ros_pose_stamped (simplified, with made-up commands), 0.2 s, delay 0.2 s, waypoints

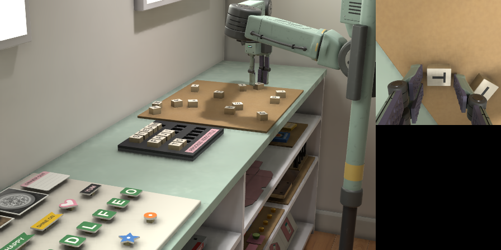R 800 -126 42, 0 0 -100, -9 100 0, 39. Base. Camera -855 1239 547, 80 -52 -30, -54 -84 0
pose: {position: {x: 0.8003, y: -0.1256, z: 0.0416}, orientation: {x: 0.045, y: -0.999, z: 0.000, w: 0.002}}
gripper: {position: 0.0391}
base: {forward: 0.0000, left: 0.0000, turn_left: 0.000}

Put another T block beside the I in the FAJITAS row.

pose: {position: {x: 0.8007, y: -0.1248, z: 0.0361}, orientation: {x: 0.045, y: -0.999, z: 0.000, w: 0.001}}
gripper: {position: 0.0002}
base: {forward: -0.0004, left: 0.0004, turn_left: 0.000}
